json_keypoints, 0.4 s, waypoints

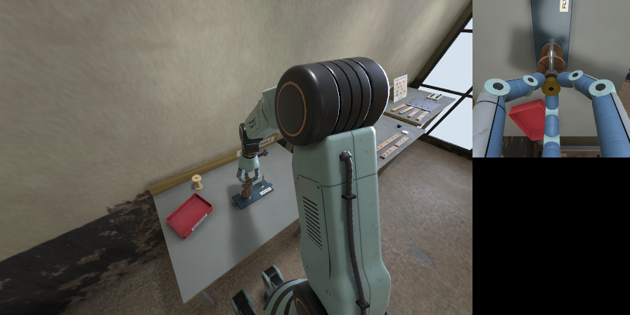R 417 -122 170, 1 1 -100, -87 50 0, 17, tips 0 -17 146, 14 8 146, -14 9 146. Base. Head -32 43. Camera 47 166 735, 62 -39 -68, -53 -85 0
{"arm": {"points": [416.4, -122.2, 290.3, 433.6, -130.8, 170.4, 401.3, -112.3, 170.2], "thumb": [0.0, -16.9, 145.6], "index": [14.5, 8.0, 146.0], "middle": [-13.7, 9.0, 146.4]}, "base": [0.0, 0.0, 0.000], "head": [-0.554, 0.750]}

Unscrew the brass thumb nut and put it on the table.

{"arm": {"points": [416.4, -122.3, 293.8, 427.2, -127.2, 173.9, 407.7, -115.9, 173.8], "thumb": [0.0, -5.9, 140.6], "index": [-1.5, 0.0, 137.0], "middle": [3.3, -1.0, 136.4]}, "base": [0.1, 0.0, 0.000], "head": [-0.553, 0.750]}
